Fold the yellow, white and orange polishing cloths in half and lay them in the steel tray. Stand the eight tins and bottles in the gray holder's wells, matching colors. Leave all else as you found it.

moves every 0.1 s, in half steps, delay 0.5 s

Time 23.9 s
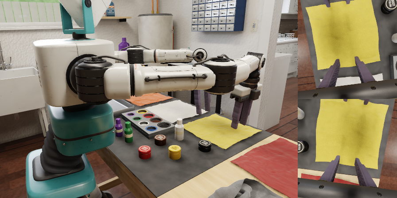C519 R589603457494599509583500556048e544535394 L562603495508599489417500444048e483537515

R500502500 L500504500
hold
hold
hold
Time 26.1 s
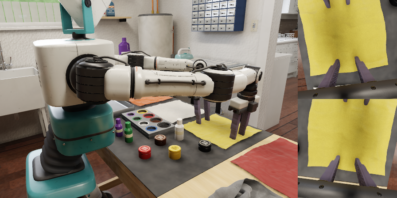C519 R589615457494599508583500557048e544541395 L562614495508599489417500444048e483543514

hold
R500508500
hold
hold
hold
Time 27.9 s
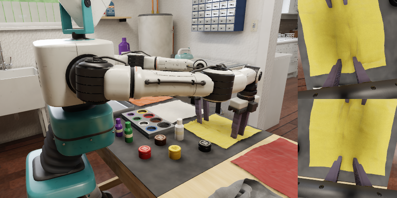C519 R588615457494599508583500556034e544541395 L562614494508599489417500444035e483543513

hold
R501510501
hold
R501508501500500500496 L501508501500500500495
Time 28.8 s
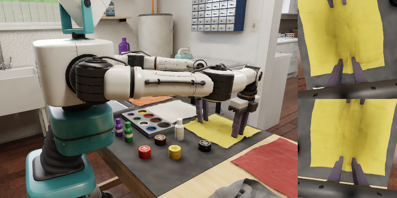C519 R588615457494599509583500556027e544541395 L562614494508599489418500443027e483543513

hold
hold
R501508499500500500496 L501508501500500500495
hold
hold
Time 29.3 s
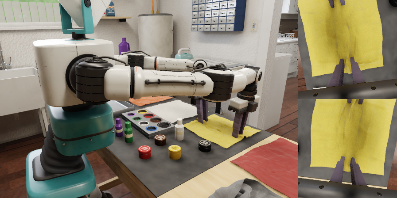C519 R588615457494599508583500556019e544541395 L562614494508599489418500443019e483543513

hold
R503508500501500501495 L501508501500500500495
hold
L501510504
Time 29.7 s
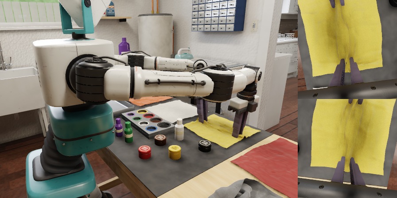C519 R588615457495599508583500556015e544541395 L562614494508599489418500443015e483543513

hold
R501508499500500500497 L501508504501500501497
R501510499499500499505
R503510500500500500503 L501510504
L501510504501498499500
R501508499499500501497 L501510504501498499497
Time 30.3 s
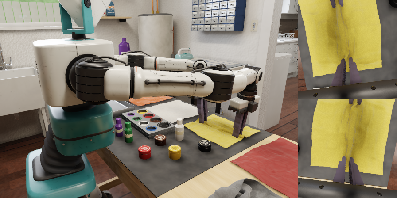C519 R588614457494599509583500556011e544541395 L562614494508599488417500444011e483543513

hold
R501502501500500500497 L501502501500500500505
hold
hold
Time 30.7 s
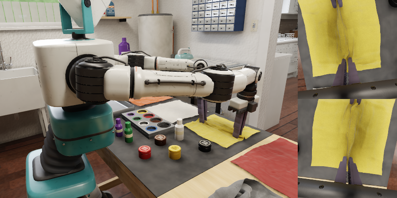C519 R588615457494599509583500556006e544541395 L562614494508599488417500444006e483543513

R501502499500500500505
hold
L500502500500500500497
R500502500500500500495
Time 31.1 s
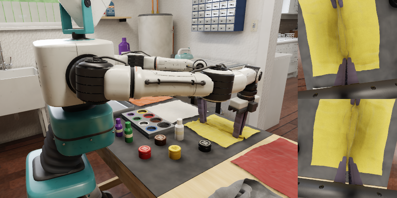C519 R588614458494599509582500557008e544541395 L562614494508599488418500443002e483543513

R500504500 L500504500
hold
R500506500 L500506500
hold
hold
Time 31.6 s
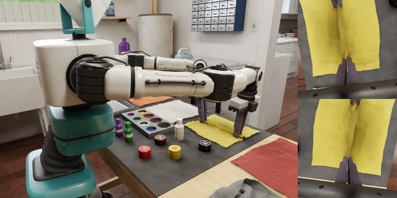C519 R589614458494599509582500557004e544541395 L562614494508599488418500443004e483543513

hold
L501508501
hold
hold
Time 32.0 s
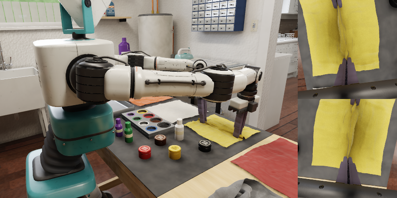C519 R589614458494599509582500557002e544541395 L562614494508599488418500443002e483543514

R500496500 L500498500
R501484499 L500486500
R501468499 L501468501
R500456500 L500454500
R500452500 L500452500
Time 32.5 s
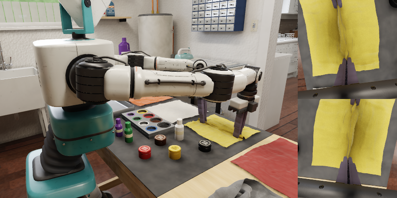C519 R589614458494599509582500557002e544541395 L562614494508599488418500443002e483543513

R500452500499500501500 L500454500501500501500
R499454499 L499454499
R499454499 L499454499
R500452500 L500452500
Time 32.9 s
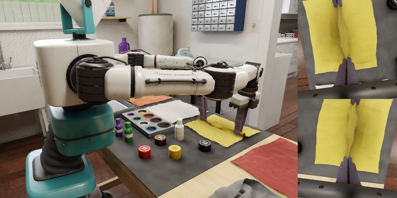C519 R589610457494599509582500557002e544539394 L563610494508599488418500443002e483541514

R500452500 L499452499
R497454500 L499452499
R496454499 L499454499
R497456497 L497456497
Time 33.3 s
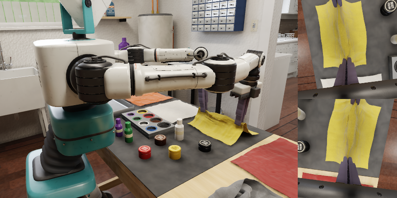C519 R589599457494599508582500557002e544534394 L562599494508599489418500443002e483536514

R497458497 L497458497
R494458497 L496460499
R491460497 L491460497
R486462495 L484460496
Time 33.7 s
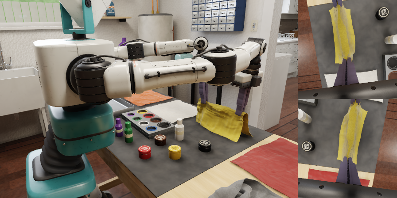C519 R588587457494599508582500557002e544528394 L562587494508599489418500443002e483529514

R480462495 L480462495
R476462491 L476464493
R473464491 L473464491499500501500
R467466491 L469464489
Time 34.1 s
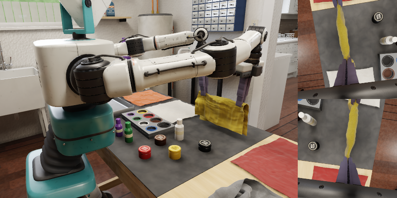C519 R587579457494599508582500557002e544525394 L561579493508599489418500443002e483525513

R464464491 L464466491
R462466488 L463468489
R462468488 L463468489
R469476489 L469476489
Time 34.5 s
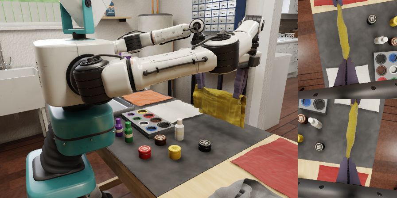C519 R582569455494599508583500557002e544520389 L556569492508599489418500443002e480520519

R477484492 L476484493
R487492496 L487492496
hold
hold
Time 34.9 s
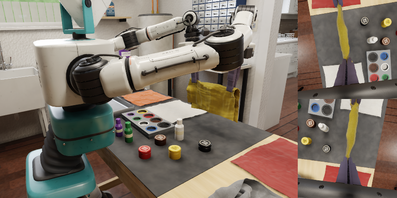C519 R575562453494599509582500557002e544518385 L549563490508599489418500443002e477518523

hold
hold
hold
hold
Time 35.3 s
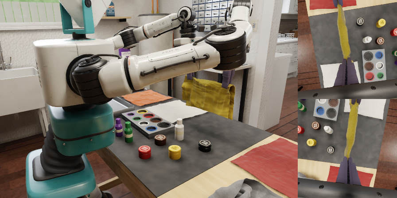C519 R570559451494599508582500557002e544516381 L545559488508599489418500443002e475517526

hold
hold
hold
hold
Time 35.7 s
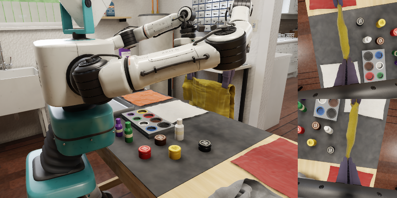C519 R570559451494599508582501557002e544516381 L545559488508599489418500443002e475516526

hold
hold
hold
hold
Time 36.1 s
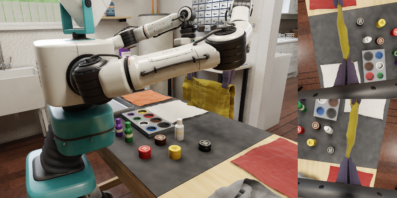C519 R570559451494599508582501557002e544516381 L545559488508599489418500443002e475517526

hold
hold
hold
hold
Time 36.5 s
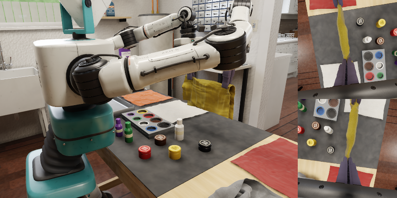C519 R570559451494599508582501557002e544516381 L545560488508599489418500443002e475517526

hold
hold
hold
hold
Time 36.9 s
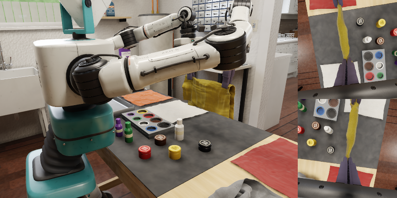C519 R570559451494599508582501557002e544516381 L545560488508599489418500443002e475517526

hold
hold
hold
hold
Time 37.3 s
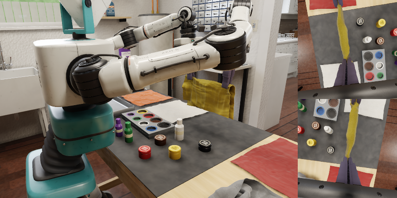C519 R570559451494599508582501557002e544516381 L545560488508599489418500443002e475517526

hold
B494500502
B483500508
B469500514
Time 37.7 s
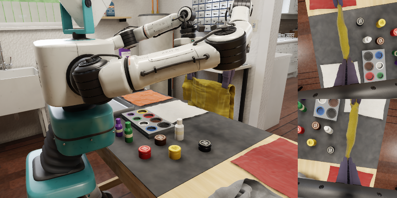C519 R570559451494599508582501557002e544516381 L545560488508599489418500443002e475517526

B457499519
B448499522
R500498500 L499498501 B442499524
B441499525
B444498525
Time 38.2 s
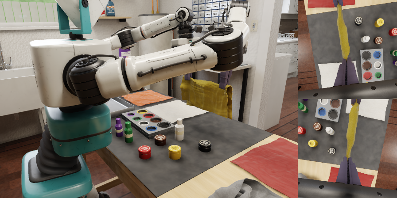C519 R566560451493599508582501558002e541516381 L540560488507599489419499442002e471517525

B450498523
B458499518
R501502499 L501502499 B470500513
B484500507
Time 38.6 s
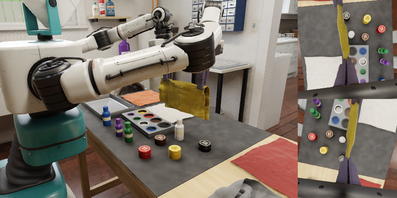C519 R543559449493599508577501563002e525516378 L514560484509599489423500436002e446517517

B496500505
B500500510
B499500522
R497498503 L497498503 B496500535
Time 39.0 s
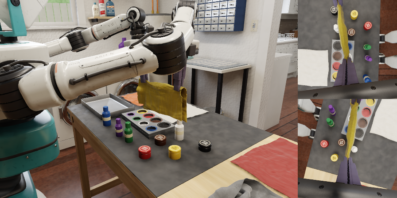C519 R523559445493599507573500568002e508516373 L492559478510599490427500431002e420517506

B495500546
B494500556
R499500501500498500500 B493500563
L497500500 B492500569
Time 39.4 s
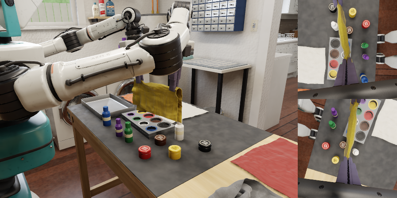C519 R520560448492599507571501570002e506516373 L488560480509599490429500429002e414517504

B492499573
B492499574
B492499573
B493500571
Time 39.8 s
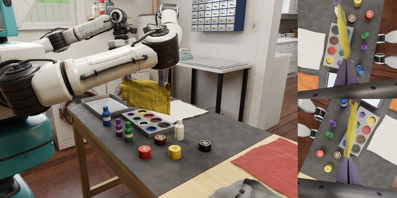C519 R509559467491599506559501581002e507516389 L473560493511599492441500419002e397517506

B493500566
B494500559
B495500550
B496500539
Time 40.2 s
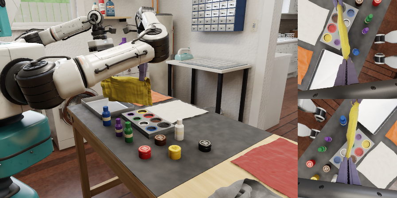C519 R488559491490599503539501592002e503516414 L447560508513599494461500408002e371517504

R503500500 L503500500 B497499528
B498499516
R504500499 L504500499501500501500 B500500507
B505501510
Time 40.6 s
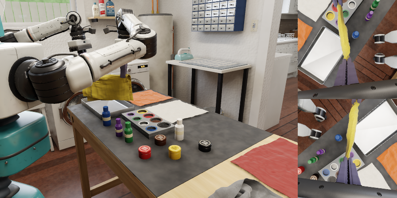C519 R466559507490599501520501598002e495516436 L421559516514599497479500402002e347517497

B510501523
R497502503 L496502504 B516500537
B520500549
R499502501 B524501559
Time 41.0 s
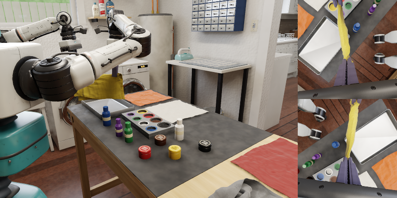C519 R457559512489599501513501599002e491516446 L412559518514599498487500401002e337517492

L497500500 B527502566
R497500503 L496500501 B529502570
B529502572
L500500500500498500500 B529502571
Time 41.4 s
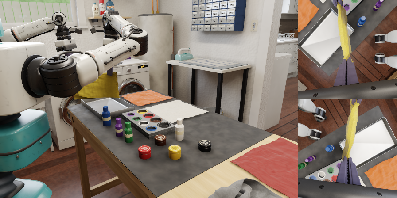C519 R445559526489599500502501600002e486516464 L400560527513599500497500400002e328516493

B527502566
B524502560
B521501551
B517500540
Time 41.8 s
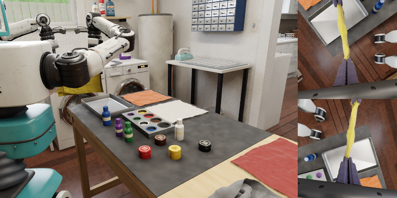C519 R420559547489599497483501599002e474516489 L375560540513599502516500401002e314517493

B511500527
R504500499 L504498499 B505500513
R506498497 L504498499 B502500501
B502500491
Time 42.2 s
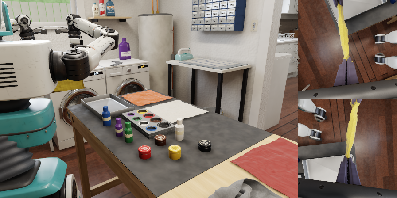C519 R390560564490599495464501593002e453516518 L347560548513599505536500407002e295517490

B505500483
B509500476
L501500501500502500500 B512500468
B514500460
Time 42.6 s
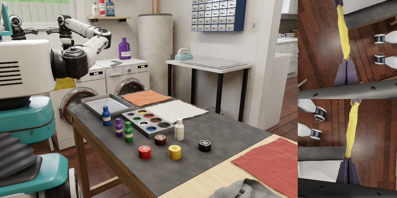C519 R379559568491599495458501591002e443516530 L338560549513599506542500409002e288517487

R503500500500502500500 B516499453
R503500500 B519499447
B521499442
B523499436
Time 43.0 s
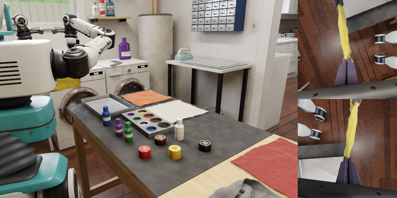C519 R387559571490599496463500593002e447516529 L345559554513599505537500407002e291516493

B524498431
R503500500 L503500500 B525498427
B526498425
R501500499 B527498422
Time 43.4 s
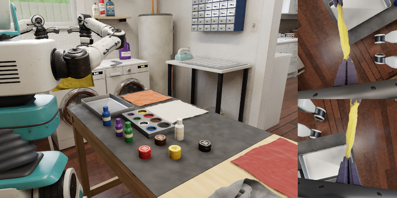C519 R408559575490599497479500598002e460516524 L363559565513599503521500402002e300516512

B528498420
B528498420
B528498420
B527498421
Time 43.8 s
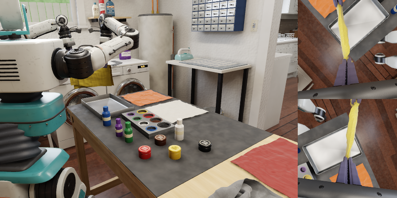C519 R442559575489599500503500600002e482516512 L397560576514599500497500400002e324516543

B527498423
B526498425
B525498428
B523499432
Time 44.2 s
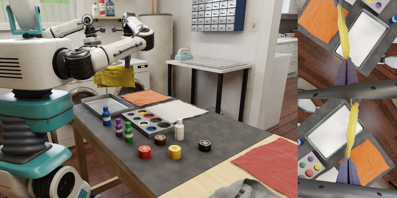C519 R471559568489599502525500597002e494516500 L427560580513599497475500403002e345516560

B522499438
B520499443
R499500501 B518499449
B515499455
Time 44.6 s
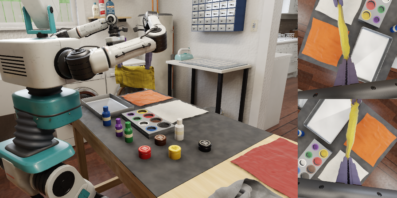C519 R500559554490599505547500588002e507516482 L460560575512599494453500412002e377516576

L497500500 B513499463
B510500470
L499500501 B508500478
R499500501 B505500486
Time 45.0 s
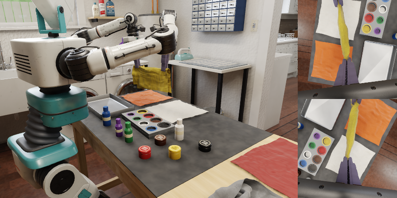C519 R520559537491599507563501577002e513516465 L485560566511599492437500422002e405516583

R500500503 L499500501 B502500493
hold
L499498501
hold
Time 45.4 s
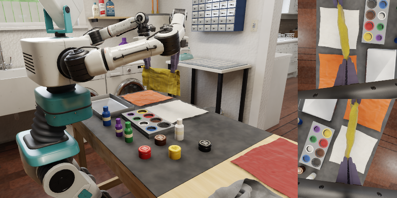C519 R530559526492599507571501570002e516516454 L498560559510599491429500430002e422516584

R500500500
hold
hold
hold
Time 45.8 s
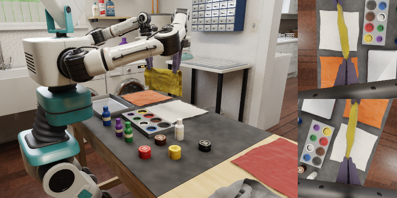C519 R532559525492599507573501569002e516516452 L500560557510599490428500431002e426517584

hold
hold
hold
hold
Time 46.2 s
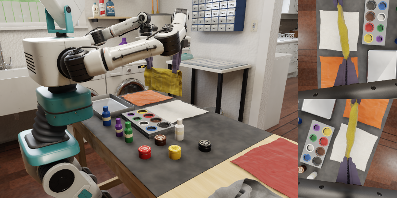C519 R532559525492599507573501569002e516516452 L500559558510599490428500431002e425517584

R499500501 L499500501
R486500506499502501500 L489500509499502501500
R469500515 L475500517497502503500
R451502522497504503500 L458502526496504504500
R440502525494506506500e492482517 L447502532496504504500
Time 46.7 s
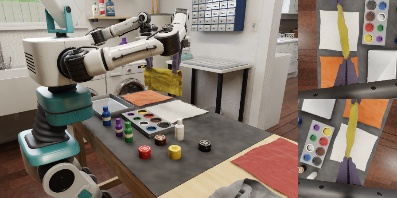C519 R532559525492599507573501569002e516516452 L500559558510599490428500431002e425516584

R434504525496504507500e490480519 L441504532496506507500e454496542
R431504522497504506500 L438504529496506507500e453492538
R434506520497506506500 L441504527496506507500e453502535
R434504520496506507500 L440506525496506507500e452498532
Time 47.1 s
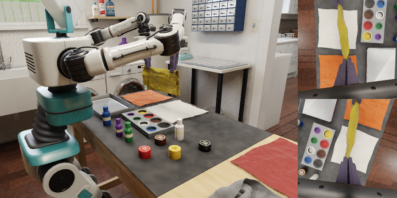C519 R527559527492599507573502568002e516516453 L496559560508599489427499432002e423517587

R434506517494504506500 L440508522496504507500e450492529
R432508515494504506500 L440506520494504506500e451498528
R434508511496506507500 L439508517494506506500
R435508510496506507500 L439508514496506507500
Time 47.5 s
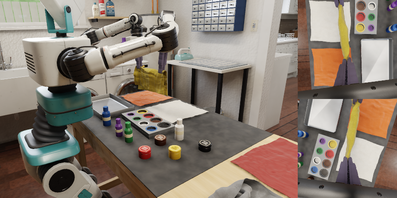C519 R512560532488599504576507565002e514514457 L483560567504599486424494435002e413517596

R437508508497506506500 L441508512495506509500
R435508507497504506500 L441508510496506507500
R436510503494504506500 L441510507496506507500e454504516
R438510501494506506500 L442510505494504506500e451494514
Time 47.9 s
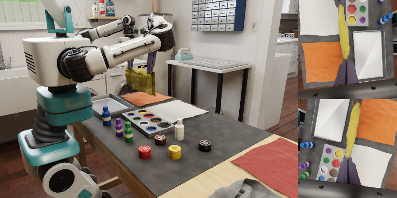C519 R497562536484599500578513561002e513513462 L470562571500598482422489438002e402517603

R436510500496504507500 L441510501495504509500e452496512
R435510496495502509500 L439510497495502509500
R432510493493500510500 L436510497495500509500
R431512494495500509500 L432512496493500510500
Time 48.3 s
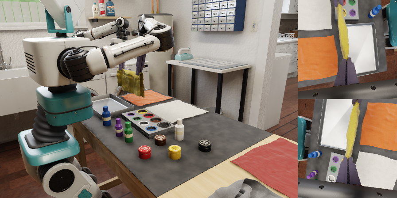C519 R483564537480598498580517558002e512514466 L456564574494598479420483442002e392520607

R428514491495500509500 L429514490493500510500
R429514487495500511500 L428516489493500510500
R430516486495500511500 L429516484493502510500
R435520484493500510500 L433518483493502510500
